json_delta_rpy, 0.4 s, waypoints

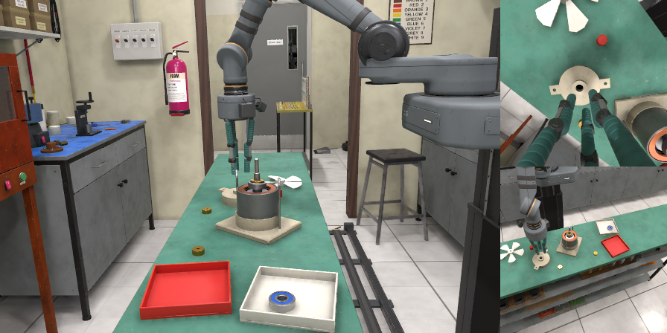R 549 -179 961, 0 -1 -100, -100 5 0, 28. Base. Camera 458 898 1232, 5 -97 -24, -100 -5 -3

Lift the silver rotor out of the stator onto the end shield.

{"arm": {"position": {"x": -31.0, "y": 102.0, "z": 83.7}, "rotation": {"roll": 0.1, "pitch": 0.3, "yaw": 0.0}}, "base": {"forward": 0.0, "left": -0.2, "turn_left": 0.0}}
